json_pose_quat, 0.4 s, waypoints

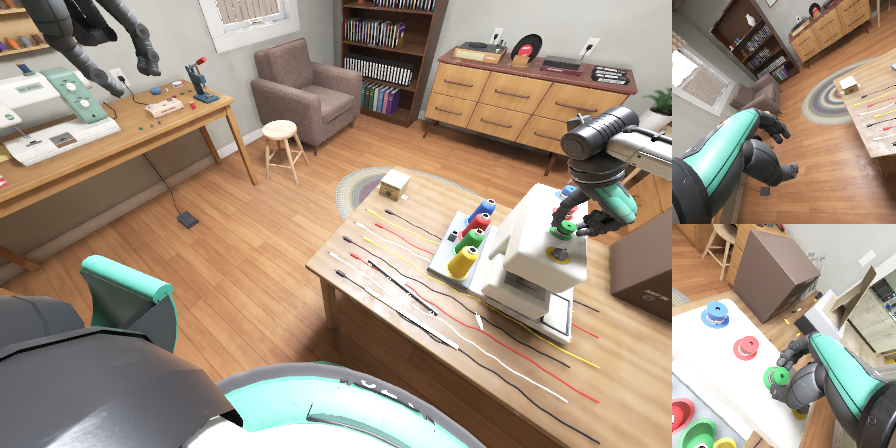R 551 -338 263, -1 2 -100, -2 -100 -2, 28, tips 16 23 124, 24 66 125, 6 67 125, -10 41 58, -22 40 52. L 319 399 548, 13 0 -99, -99 0 -13, 40, tips 15 -19 125, 24 -74 126, 6 -74 125, -10 -40 66, -21 -40 59. Base. Head 20 48. Camera 94 27 644, 59 23 -77, 34 -94 -2
{"right": {"position": [0.551, -0.338, 0.263], "rotation": [0.009, -1.000, 0.010, 0.003], "gripper": 0.028, "thumb": [0.016, 0.023, 0.124], "index": [0.024, 0.066, 0.125], "middle": [0.006, 0.067, 0.125], "ring": [-0.010, 0.041, 0.058], "little": [-0.022, 0.040, 0.052]}, "left": {"position": [0.319, 0.399, 0.548], "rotation": [0.047, -0.704, 0.707, -0.048], "gripper": 0.040, "thumb": [0.015, -0.019, 0.125], "index": [0.024, -0.074, 0.126], "middle": [0.006, -0.074, 0.125], "ring": [-0.010, -0.040, 0.066], "little": [-0.021, -0.040, 0.059]}, "base": [0.000, 0.000, 0.000], "head": [0.349, 0.838]}

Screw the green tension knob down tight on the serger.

{"right": {"position": [0.552, -0.338, 0.263], "rotation": [0.000, -0.930, -0.367, 0.003], "gripper": 0.029, "thumb": [0.015, 0.024, 0.124], "index": [0.024, 0.069, 0.126], "middle": [0.006, 0.069, 0.125], "ring": [-0.010, 0.041, 0.063], "little": [-0.021, 0.040, 0.057]}, "left": {"position": [0.318, 0.398, 0.548], "thumb": [0.016, -0.019, 0.125], "index": [0.024, -0.075, 0.126]}}
